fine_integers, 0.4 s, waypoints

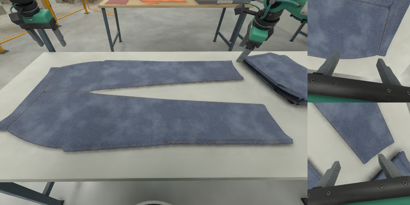R 696 -368 967, 32 1 -95, 88 -37 29, 86. L 725 429 990, 20 0 -98, -1 100 0, 84. Base. Head 0 46. Camera 136 0 1239, 69 0 -72, 0 -100 0
69604,-36808,96704,24290,16509,4041,8600,72472,42912,99045,-77,29362,-15,8395,0,0,0,-1,7996

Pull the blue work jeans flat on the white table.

73428,-38756,94978,26433,12829,5055,8200,73962,46023,96730,-83,29051,96,8095,-3,1,2,-1,7996
